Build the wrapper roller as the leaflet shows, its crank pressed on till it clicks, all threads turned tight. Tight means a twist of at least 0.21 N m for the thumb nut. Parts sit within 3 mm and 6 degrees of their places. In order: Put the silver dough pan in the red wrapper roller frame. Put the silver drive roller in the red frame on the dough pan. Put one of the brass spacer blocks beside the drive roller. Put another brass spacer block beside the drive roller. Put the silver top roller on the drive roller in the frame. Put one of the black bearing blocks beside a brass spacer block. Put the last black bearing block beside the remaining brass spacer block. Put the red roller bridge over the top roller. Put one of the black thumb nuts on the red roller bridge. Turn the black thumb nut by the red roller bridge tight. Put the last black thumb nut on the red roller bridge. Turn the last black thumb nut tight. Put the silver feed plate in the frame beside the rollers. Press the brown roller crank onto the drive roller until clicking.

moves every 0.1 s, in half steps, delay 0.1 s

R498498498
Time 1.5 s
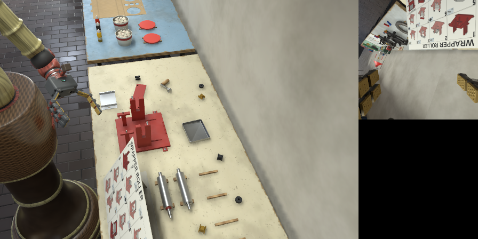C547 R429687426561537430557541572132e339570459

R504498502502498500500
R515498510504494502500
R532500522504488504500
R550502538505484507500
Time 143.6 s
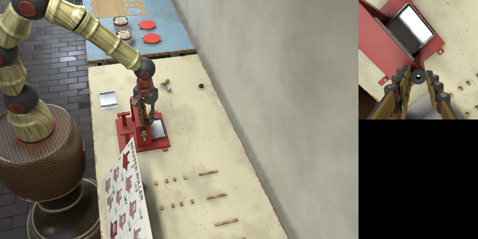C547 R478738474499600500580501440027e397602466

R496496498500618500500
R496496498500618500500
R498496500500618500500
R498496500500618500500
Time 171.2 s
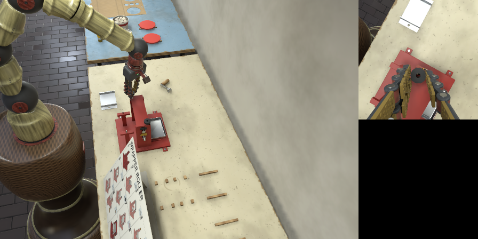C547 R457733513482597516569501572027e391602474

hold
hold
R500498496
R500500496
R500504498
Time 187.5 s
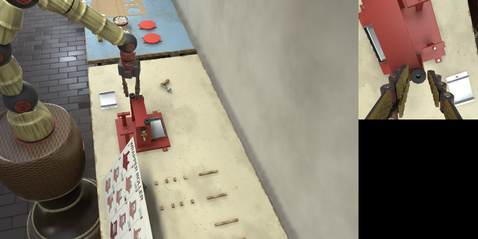C547 R456737514499600500402499481035e386600477

R498498498500384498500
R498496498500384500500
R498496498500384500500
R500496498502384500500
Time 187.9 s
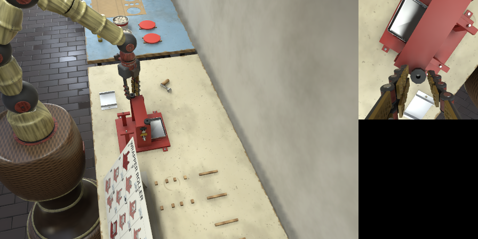C547 R456737514500600499452499412035e386600477

R498498498502384500500
R498498496500384500500
R498496496500384498500
R498496498500384498500
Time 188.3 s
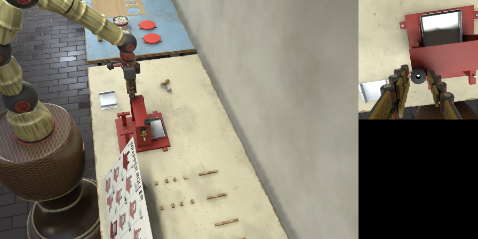C547 R456738514500600500537500407035e386600477

R498496498500384500500
R498498498500382500500
R500498498500382500500
R498498498500384500500
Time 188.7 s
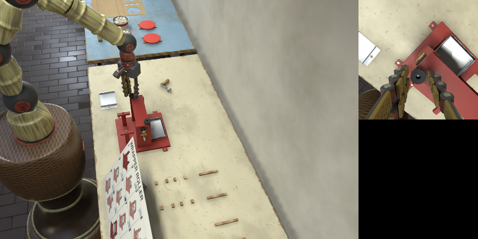C547 R456738514500600500596500471035e386600477

R498496498500384500500
R498496498500384498500
R498496498502384498500
R498496498500384500500
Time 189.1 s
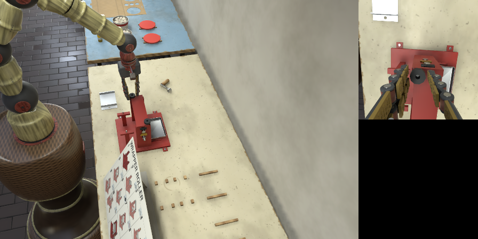C547 R456737514500600501584500555035e386600477

R498498496500384500500
R498498498500386500500
R498496498500398500500
R498496498500418500482
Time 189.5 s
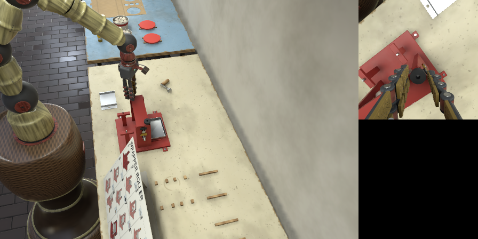C547 R456737514499600500515500599035e386600477

R498498498502452500500
hold
hold
hold
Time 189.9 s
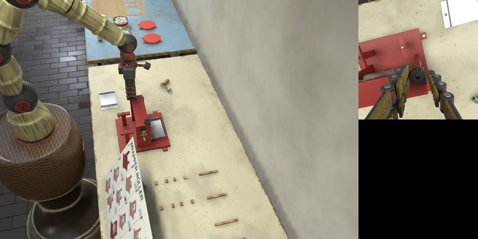C547 R456738514499600501494499600032e386600477

hold
hold
hold
hold
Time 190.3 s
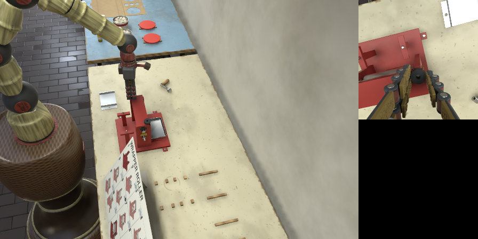C547 R456738514499600500494500600027e386600477

hold
R500496498500506498500
R500496498500534500500
R500496498500568500500
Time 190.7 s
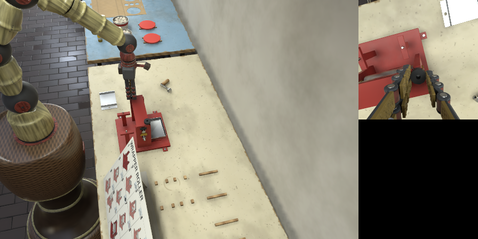C547 R456738514499600500505500600027e386600477

R500496498500594500500
R500496498500610500500
R500496498500618500500
R500496498500618500500
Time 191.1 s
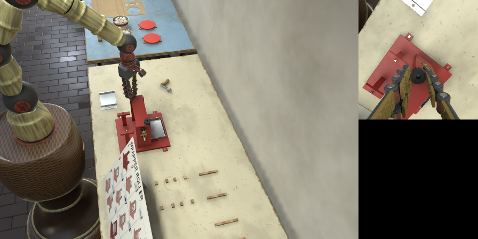C547 R456738514500600501574500567027e386600477

R500496498500618500500
R500496498500618500500
R500496498500618500500
R500496498500618500500
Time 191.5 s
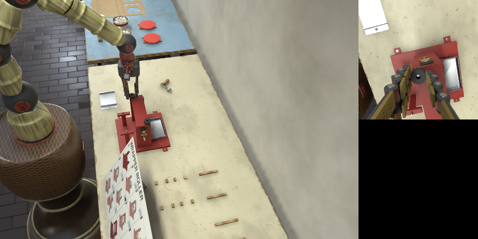C547 R456738514500600500599500485027e386600477

R498496498500618500500
R498496498500618500500
R498496498500618500500
R498496498500618500500
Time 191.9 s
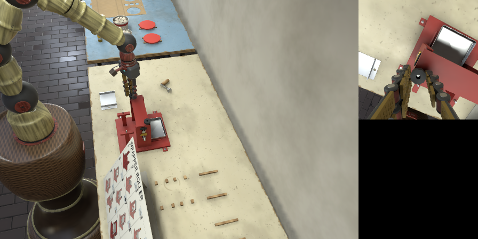C547 R456738514500600500550500414027e386600477

R498496498502618500500
R498496498500618500500
R498496498500618500500
R498496498502618500500
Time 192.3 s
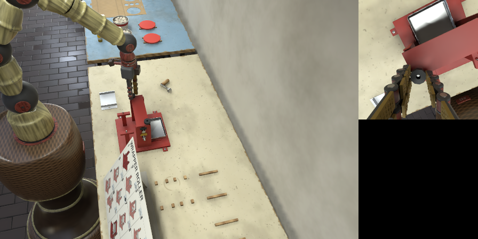C547 R456738514500600500464499407027e386600477

R498496498500618500500
R498496498500616500500
R498496498500616500500
R498496498500618500500
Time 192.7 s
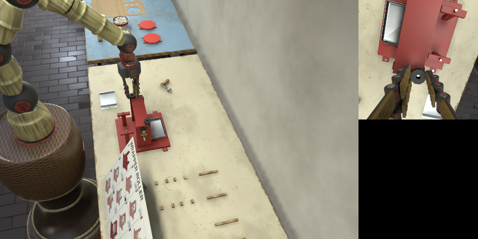C547 R456738514499600500405499469027e386600477

R498496498500618500500
R498496498500616500500
R498496498500602500500
R498496498500584500510
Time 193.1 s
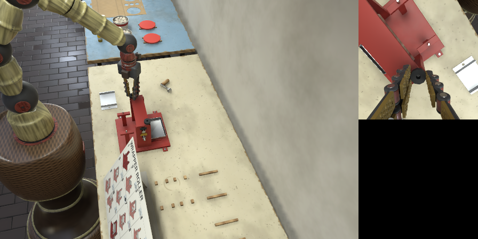C547 R456738514499600500414499550027e386600477

R498496498500550500508
hold
hold
hold
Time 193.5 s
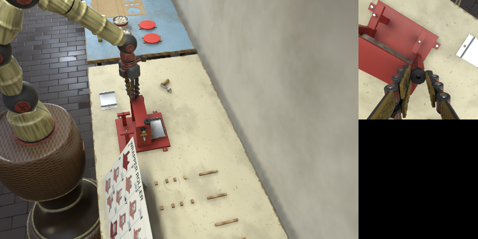C547 R456738514499600500427499568030e386600477

hold
hold
hold
R500496498500466500500
R498496498500428500500
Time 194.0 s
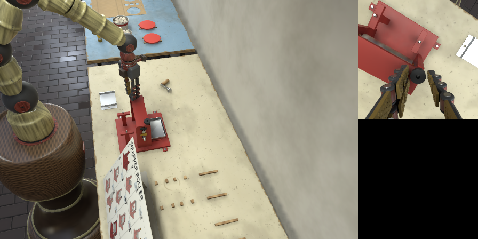C547 R456738514499600500424499565035e386600477

R498498498502404500500
R498498498502390500500
R498496498500384500500
R498496498500382498500
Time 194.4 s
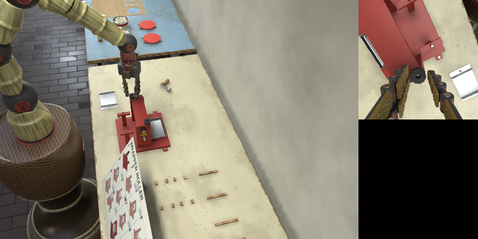C547 R456738514499600500400499496035e386600477

R498498498502382500500
R498498496500384500500
R500496496500384500500
R498496498500382500500
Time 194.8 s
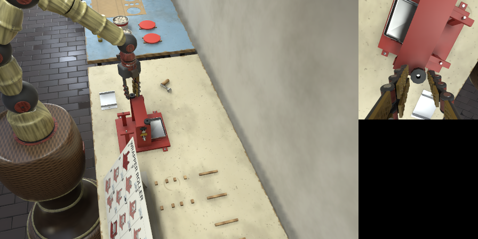C547 R456738514499600500440499420035e386600477

R498496498502382500500
R498498498502382500500
R498498498500382500500
R498498498500384498500
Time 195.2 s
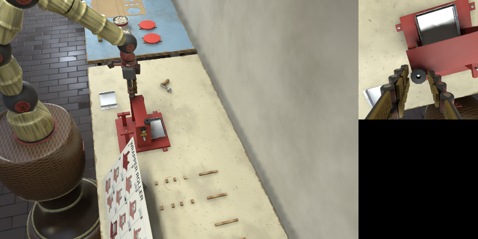C547 R456738514499600500525500403035e386600477

R498496498500384498500
R498496498500382500500
R498496498500382500500
R498498498500382500500
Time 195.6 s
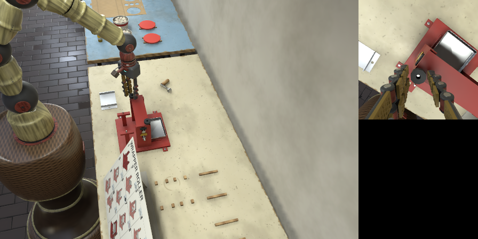C547 R456738514500600500591500459035e386600477

R498498498500382500500
R498496498500384500500
R498496498502384500500
R498496498502382500500
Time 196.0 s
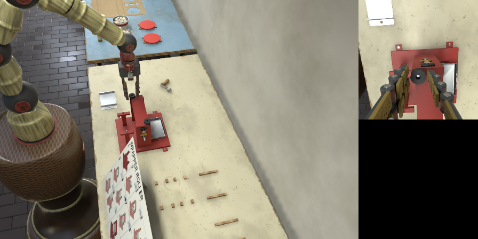C547 R456738514499600500590501544035e386600477

R498498496500382498500
R500498496500386498500
R498496498500398500500
R498496498500416500482
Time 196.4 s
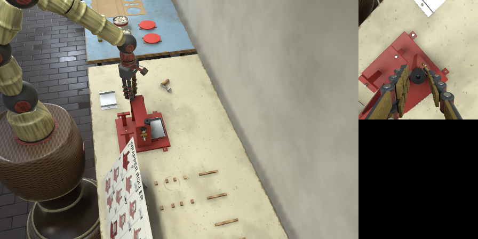C547 R456738514500600500524500597035e386600477

R498496498500450500500
hold
hold
hold
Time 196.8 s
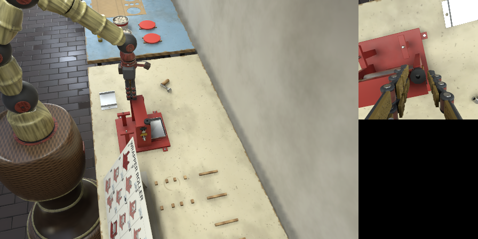C547 R456738514499600500493500600035e386600477

hold
hold
hold
hold
hold
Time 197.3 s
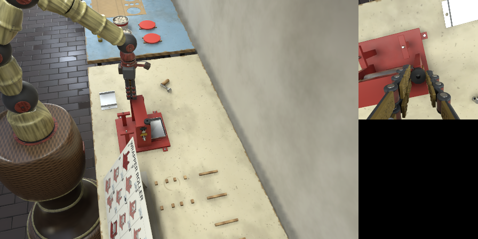C547 R456738514499600500494500600027e386600477

hold
hold
R498498498502506500500
R498498498502534500500
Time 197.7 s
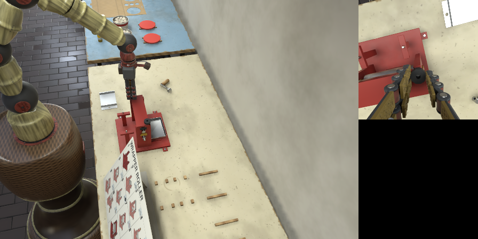C547 R456738514499600500494500600027e386600477

R498498498500568500500
R498498498500594500500
R498498498500610500500
R498498498500616500500
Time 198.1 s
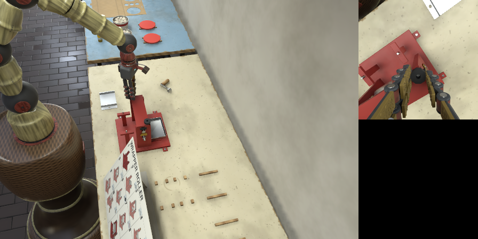C547 R456738514499600500548500588027e386600477

R498498498500618500500
R498498498500618500500
R498498498500616500500
R498498498500616500500
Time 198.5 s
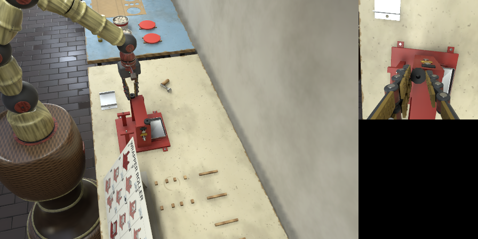C547 R456738514500600500598500518027e386600477

R500498498500618500500
R500498498500618500500
R500498498500618500500
R500498498500618500500
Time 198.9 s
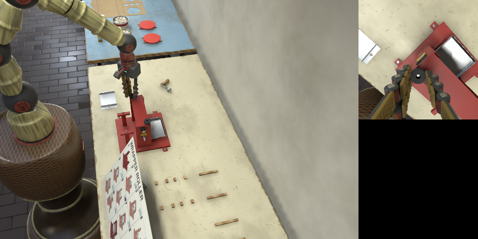C547 R456738514500600500576500435027e386600477

R500498498500618500500
R498498498500618500500
R498498498500616500500
R498498498500616500500
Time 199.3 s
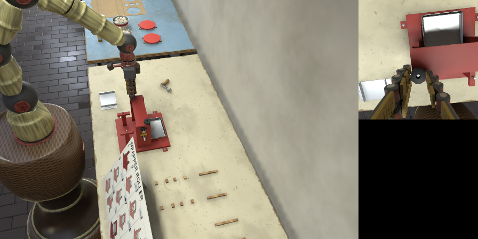C547 R456738514500600500497500400027e386600477

R498498498500618500500
R498498498500618500500
R498498498500618500500
R498498498500618500500
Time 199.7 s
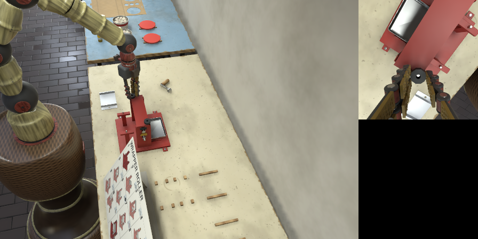C547 R456738514500600500421500439027e386600477

R498498498500618500500
R498498498500618500500
R498498498500614500500
R498498498500602500500
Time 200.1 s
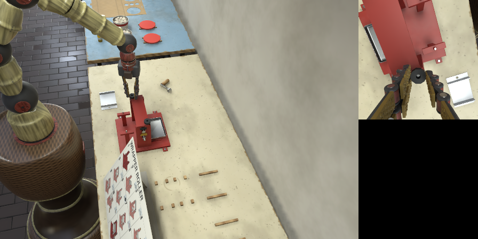C547 R456738514500600500403500523027e386600477

R498498498500584500510
R498498498500550500509
hold
hold
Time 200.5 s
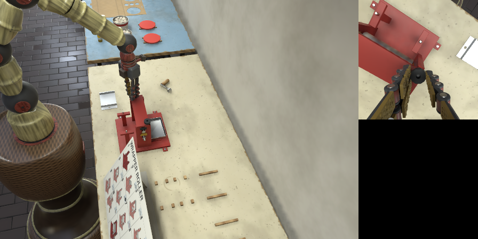C547 R456738514500600500426500568030e386600477

hold
hold
hold
hold
R498496498502466500500
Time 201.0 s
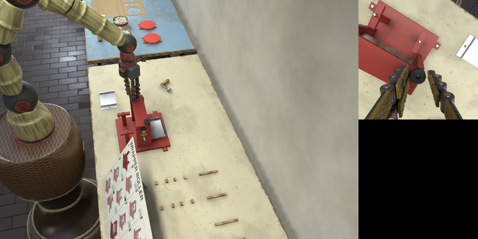C547 R456738514499600500426500568036e386600477

R498496498502430500500
R500496498500404500500
R500498498500390500500
R498498498500384500500
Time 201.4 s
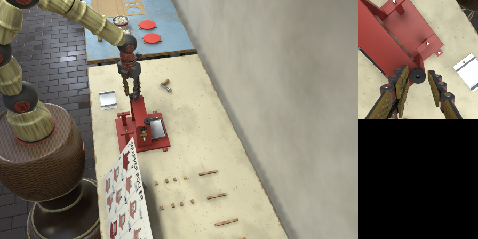C547 R456738514499600500402499518036e386600477

R498498496500384500500
R498496498500384500500
R498496498502384500500
R498496498502384500500
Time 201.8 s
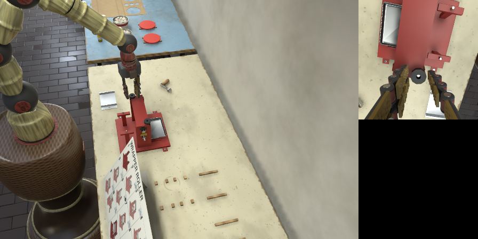C547 R456738514499600499424499435036e386600477

R498498496500384500500
R498498498500384500500
R498496498500384500500
R498496498500384500500
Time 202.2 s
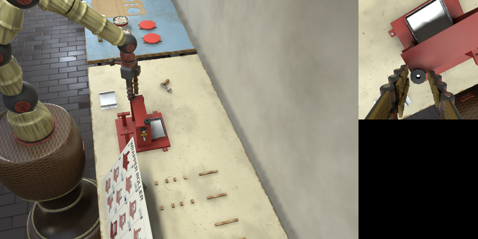C547 R456738514499600500501500400036e386600478

R498496498502384500500
R498498498502384500500
R500498496500384498500
R498498498500382498500
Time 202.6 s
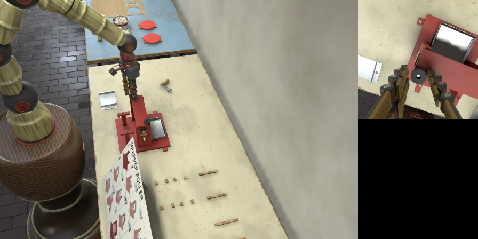C547 R456738514499600500578500437036e386600477

R498496498500382500500
R498496498500384500500
R498496498500384500500
R498496498500384500500
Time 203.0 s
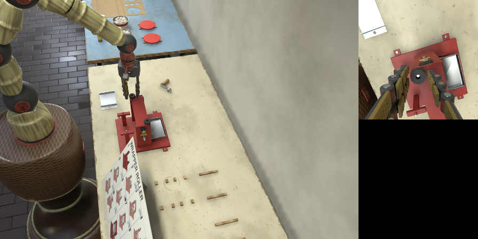C547 R456738514500600500598500521036e386600477

R498496498500384500500
R498498498502384500500
R498498498502386500500
R498498496500398500500
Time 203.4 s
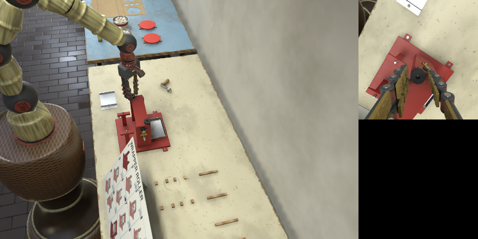C547 R456738514499600500546500589036e386600477

R498496496500418498482
R498496498500452500500
R498496498500484500500
hold
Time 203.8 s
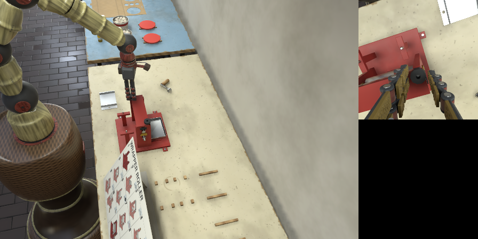C547 R456738514499600500498500600034e386600477

hold
hold
hold
hold
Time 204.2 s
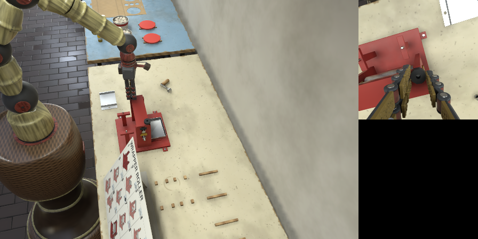C547 R456738514499600500498500600027e386600477

R498498498502506500500
R498498498502532500500
R498498498500564500500
R498498498500590500500
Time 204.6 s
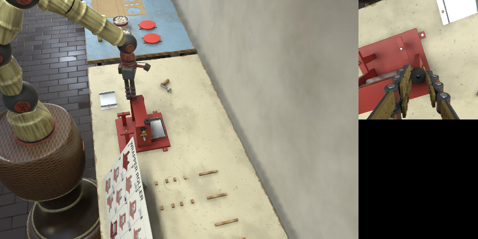C547 R456738514499600500515500599027e386600477

R498498498500604500500
R498498498500610500500
R498498498500612500500
R498498498500612500500
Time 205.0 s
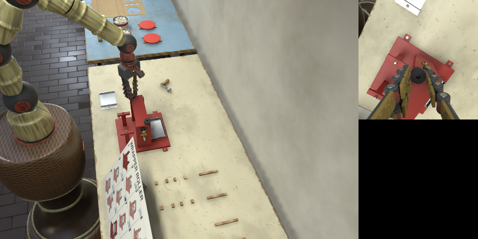C547 R456738514500600500581500559027e386600477

R498498498500612500500
R498498498500612500500
R500498498500612500500
R500498498500612500500
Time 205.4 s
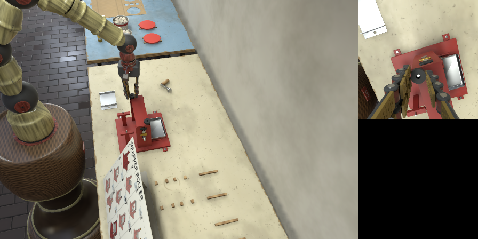C547 R456738514500600500598500479027e386600477

R500498498500612500500
R500498498500612500500
R500498498500612500500
R498498498500612500500
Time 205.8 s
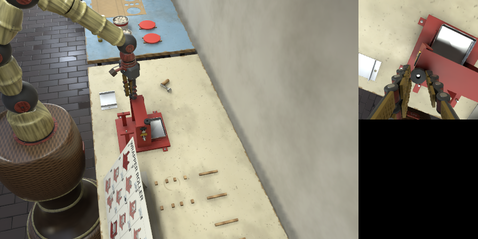C547 R456738514500600500549500413027e386600477

R498498498500612500500
R498498498500612500500
R498498498500612500500
R498498498500612500500
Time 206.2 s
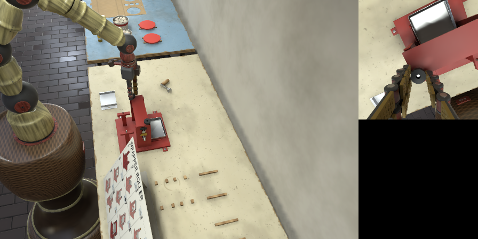C547 R456738514500600500466500406027e386600477

R498498498500612502500
R498498498500612502500
R498498498500610502500
R498498498500598500500
